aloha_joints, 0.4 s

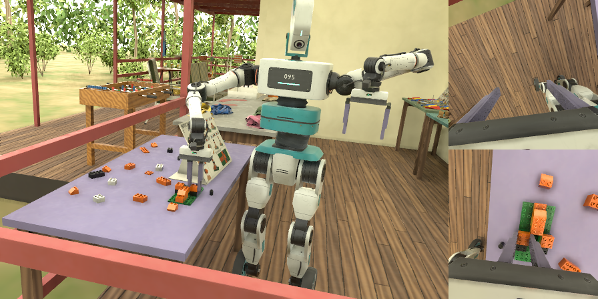R joints 71 31 -92 63 -99 73 22, 557 -243 46, -1 0 -100, 20 -98 0, 31. L joints -3 114 12 124 114 -83 36, 328 362 326, 0 0 -100, 0 -100 0, 128. Torso joints 401. Base. Camera 1879 439 618, -89 -38 -26, -41 91 7
[-0.061, 1.984, 0.208, 2.173, 1.989, -1.450, 0.633, 1.00, 1.243, 0.543, -1.598, 1.097, -1.732, 1.275, 0.384, 0.24, 0.401, 0.000, 0.000, 0.000]

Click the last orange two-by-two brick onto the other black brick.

[-0.073, 1.991, 0.216, 2.168, 1.993, -1.446, 0.631, 1.00, 1.228, 0.529, -1.601, 1.070, -1.735, 1.259, 0.375, 0.00, 0.401, 0.000, 0.000, 0.000]
